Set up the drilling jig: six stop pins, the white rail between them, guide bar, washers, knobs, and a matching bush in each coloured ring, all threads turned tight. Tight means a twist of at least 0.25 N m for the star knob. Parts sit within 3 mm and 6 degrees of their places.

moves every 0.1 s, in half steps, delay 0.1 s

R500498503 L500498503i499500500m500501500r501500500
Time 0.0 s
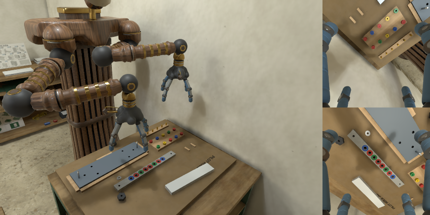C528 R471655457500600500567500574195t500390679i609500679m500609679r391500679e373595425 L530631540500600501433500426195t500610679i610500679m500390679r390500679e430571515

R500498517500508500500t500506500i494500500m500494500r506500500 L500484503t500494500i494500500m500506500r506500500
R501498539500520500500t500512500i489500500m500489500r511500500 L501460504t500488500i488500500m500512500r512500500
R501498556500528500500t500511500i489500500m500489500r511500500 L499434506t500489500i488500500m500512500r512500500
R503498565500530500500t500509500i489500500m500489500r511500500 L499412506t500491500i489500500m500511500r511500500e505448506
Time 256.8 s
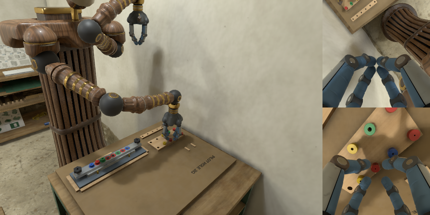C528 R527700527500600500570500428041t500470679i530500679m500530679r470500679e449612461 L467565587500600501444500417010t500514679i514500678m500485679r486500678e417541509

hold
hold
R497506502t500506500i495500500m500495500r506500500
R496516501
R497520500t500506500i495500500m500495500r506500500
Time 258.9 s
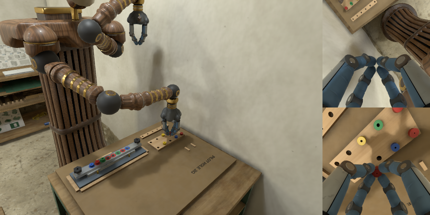C528 R523689525501600500576499435016t500483679i520501679m500519679r483500679e447607456 L467565587500600500444500417010t500514679i514500678m500485679r486500678e417541509

R418468449500480500500t500510495i487499493m501487493r512500493e449484426
R412484443500480503500t500511494i486499492m501486492r514500492e437496424
R410494444500480503500i485499492m501485492e433502428
R410500444500480503500e432500434
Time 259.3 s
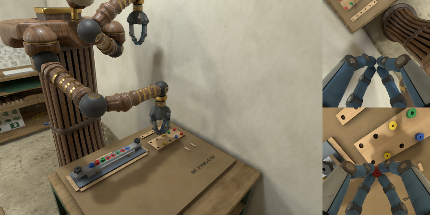C528 R505682513501600500585499447016t500483679i520500678m500519678r483500679e436603439 L467564586500600500444500417010t500514679i514500678m500485679r486500678e417541509

R410500444500480503500e428496436
R411500446500480503500e425492438
R410500444500480503500e422494443
R412498443500480503500e419490447
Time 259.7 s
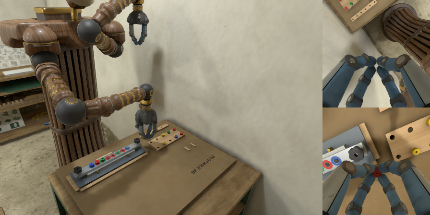C528 R483682499501600500593499463016t500483679i520500678m500518678r483500679e414601421 L467564586500600500444500417010t500514679i514500678m500485679r486500678e417541509

R411500446500480503500
R411500446500480503500
R411500446500480503500e408486458
R411498446500480503500e402480460
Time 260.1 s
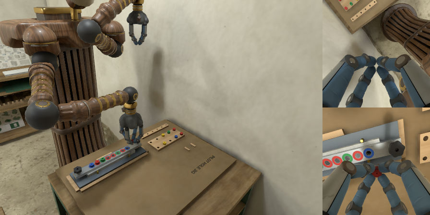C528 R466683488501600500597499476016t500483679i520500678m500518678r483500679e399600412 L467564586500600501444500417010t500514679i514500678m500485679r486500678e417541509

R411500446500480503500e399482467
R414500446500480503500e398478473
R418500449498482501500e397478478
R433504460498486501500e416486487
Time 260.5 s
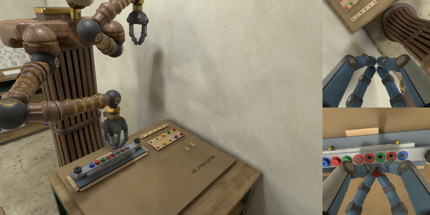C528 R446683475501600500600499492016t500483679i520500678m500518678r483500679e375595404 L467564586500600501444500417010t500514679i514500678m500485679r486500678e417541509

R454510474500490503500e445490493
R479506488500494503500
R494502499
hold
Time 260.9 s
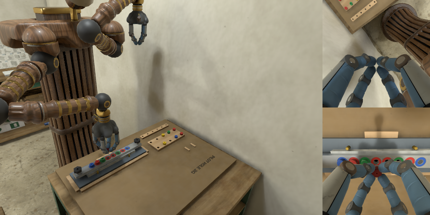C528 R438684469500600500600500499016t500483679i520500678m500518678r483500679e362593402 L467564586500600501444500417010t500514679i514500678m500485679r486500678e418541509

R500498503
hold
hold
hold
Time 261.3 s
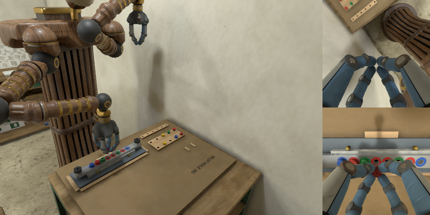C528 R437684469500600500600500498016t500483679i520500678m500518678r483500679e362593402 L467564586500600501444500417010t500514679i514500678m500485679r486500678e418541509

R499498506
hold
hold
hold
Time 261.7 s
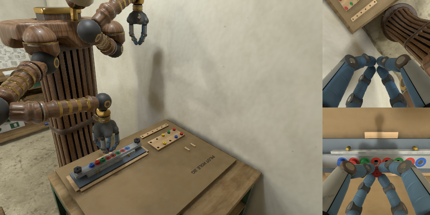C528 R437684470500600500600500498016t500483679i520500678m500518678r483500679e362593402 L467564586500600501444500417010t500514679i514500678m500485679r486500678e418541509

hold
R500504500i485498492m502485492r514501492
R499510498
R497516500
R498520501
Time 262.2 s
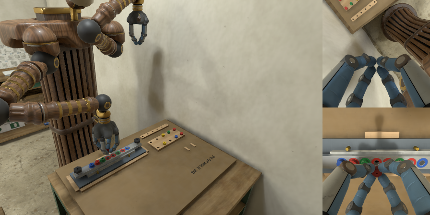C528 R437687469500600500600500498016t500483679i520500678m501518678r484501679e361594402 L467564586500600501444500417010t500514679i514500678m500485679r486500678e418541509

R500520503
R500520503
R500516503
R500514503
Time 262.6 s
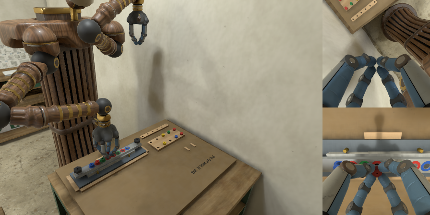C528 R437691469500600500600500498016t500483679i520499679m502518678r484501678e361597403 L467564586500600501444500417010t500514679i514500678m500485679r486500678e418541509

R500516503t501511494i485501492m499485492r513499493
R500520503
R500514503
hold
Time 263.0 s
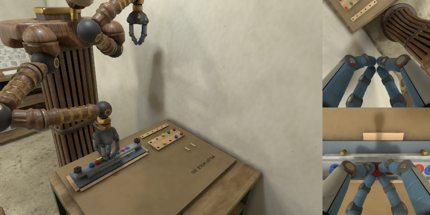C528 R437695469500600500600500498016t500483679i520500679m501518678r484501679e362600403 L467564586500600501444500417010t500514679i514500678m500485679r486500678e418541509

hold
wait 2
Rt500506497i492500496m500492496r507499496
Rt500499500i499500500m500499500r501500500
Ri501500500m500501500r499500500
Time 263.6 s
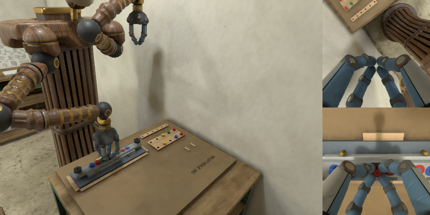C528 R437695469500600500600500498017t500482679i520500679m501519679r483501679e362600403 L467564586500600501444500417010t500514679i514500678m500485679r486500678e418541509

Rt500499500i501500500m500502500r498500500
Rt500498499i502500499m500502499r498500499
Rt500497499i502500499m500502499r497500499
Rt500491500i508500500m500508500r491500500
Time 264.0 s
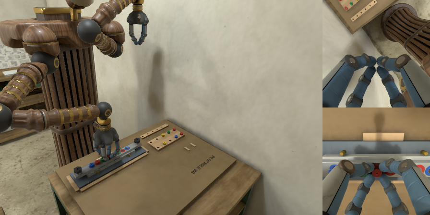C528 R437695469500600500600500498022t500480679i522500679m501521679r481501679e362600403 L467564586500600501444500417010t500514679i514500678m500485679r486500678e418541509

Rt500490500i509500500m499509500r489500500
Ri506500500
Rt500497500r495499501
hold
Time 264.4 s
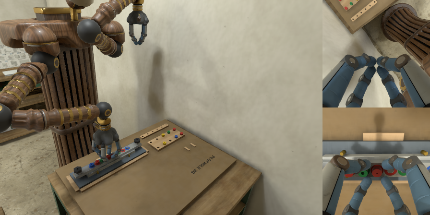C528 R437695469500600500600500498040t500470679i530500678m500529678r471501678e362600403 L467564586500600501444500417010t500514679i514500678m500485679r486500678e418541509

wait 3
R500490503
R500474503e500480497
R504460509500502500500e508476497
R516454518500506500500e522482499
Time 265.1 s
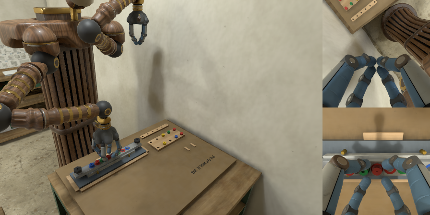C528 R437693469500600500600500498041t500470679i530500678m500530678r469500679e362598403 L467564586500600501444500417010t500514679i514500678m500485679r486500678e418541509

R536462536500510500500e550496503
R560478558500512500500e589512514
R573490573500516500500e612524525
R578496577499516498500e615524532
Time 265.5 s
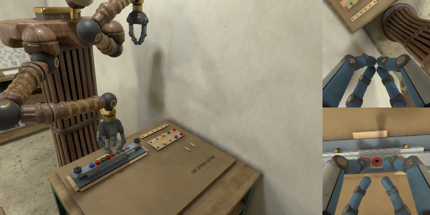C528 R447685479500600500599500490041t500470679i530500678m500530678r470500679e380598406 L467564586500600501444500417010t500514679i514500678m500485679r486500678e418541509

R578498577499516498500e609526537
R575498576500516500500e603526543
R575498576502516499500e597522548
R577498575500516497500e593518553
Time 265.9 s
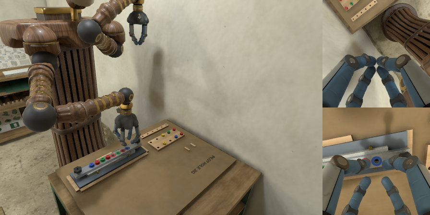C528 R463685493499600500598501478041t500470679i530500678m500530678r470500679e399602413 L467564586500600501444500417010t500514679i514500678m500485679r486500678e417541509

R576500573499516498500e590514556
R577500575500518497500e588512562
R578498577500516497500
R577496575500516497500
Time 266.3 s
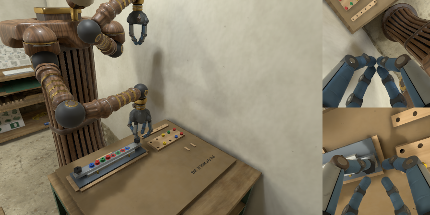C528 R483685511499600500593501464041t500470679i530500678m500530678r470500679e425606430 L467564586500600501444500417010t500514679i514500678m500485679r486500678e417541509

R576498573500516497500e571508570
R576500573500516497500e569502574
R577498575500516497500e564506577
R579498574500516497500e561502580
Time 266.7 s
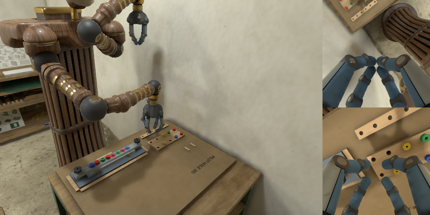C528 R500685528499600500588501452041t500470679i530500678m500530678r470500679e441607447 L467564586500600501444500417010t500514679i514500678m500485679r486500678e417541509

R577500572500516497500e556502583
R577498572500516497500e552498585
R576500573500516497500e549498591
R577500572500516497500e545498596
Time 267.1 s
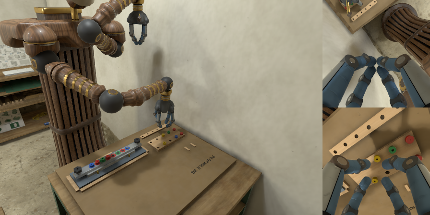C528 R518685544499600500581501441041t500470679i530500678m500530678r470500679e454607468 L467565587500600501444500417010t500514679i514500678m500485679r486500678e417541509

R570518565499516496500e536504593
R559546554499518496500e524516584
R539562536500516497500
R517562513500510497500
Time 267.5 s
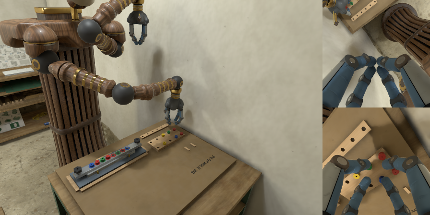C528 R532692558498600500572501431041t500470679i530500678m500530678r470500679e460610487 L467565587500600501444500417010t500514679i514500678m500485679r486500678e417541509

R504542499501506494500
R499518496
hold
hold
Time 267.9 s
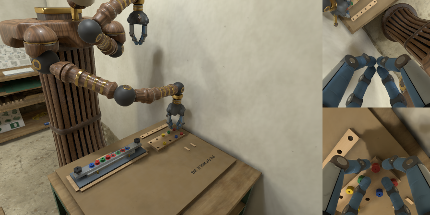C528 R534700559500600500569500428041t500470679i530500678m500530678r470500679e460613489 L468565587500600501444500417010t500514679i514500678m500485679r486500678e417541509

hold
R499498498
hold
R498498497
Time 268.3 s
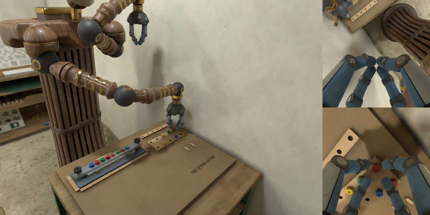C528 R534700559500600500570500428041t500470679i530500678m500530678r470500679e459613488 L467565587500600500444500417010t500514679i514500678m500485679r486500678e417541509

R498498497
hold
R497498500
hold
R497500500t500503500i498500501m500498501r504500500
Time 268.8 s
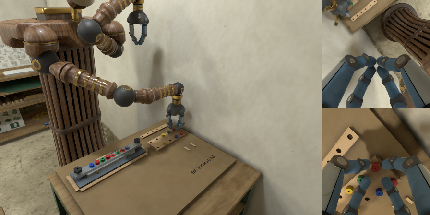C528 R534700559500600500570500428041t500470679i530500678m500530678r470500679e459613488 L467565587500600500444500417010t500514679i514500678m500485679r486500678e417541509

R497508500t500505500i496500501m500496501r506500500
R497514500t500505500
R497518500t500505500i494500500m500494500r506500500
R497518500t500505500i494500500m500494500r506500500
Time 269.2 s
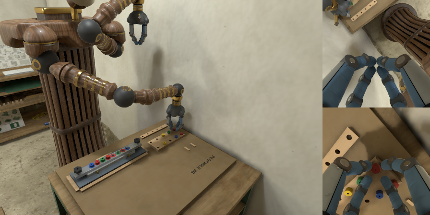C528 R534703559500600500570500428031t500475679i526500679m500526679r475500679e459615488 L467565587500600500444500417010t500514679i514500678m500485679r486500678e417541509

R497514500t500505500i494500500m500494500r506500500
R497506500t500505500i494500499m500493499r507500499
R497502500t500505500i493500499m500493499r507500499
Rt500500499i494500499m500494499r506500499
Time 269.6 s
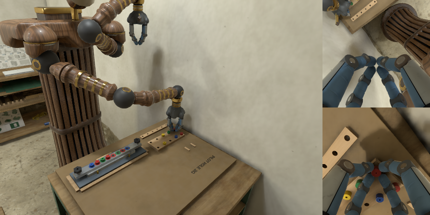C528 R534705558500600500570500428020t500480680i521500679m500520679r481500679e459616489 L467565587500600500444500417010t500514679i514500678m500485679r486500678e417541509

Rt500503499i497500499m500498499r503500499
R498502501t500507496i492500495m500493496r508500495
Rt500511495i487500492m500488493r513501492
Rt500512494i484500491m500485492r517500491
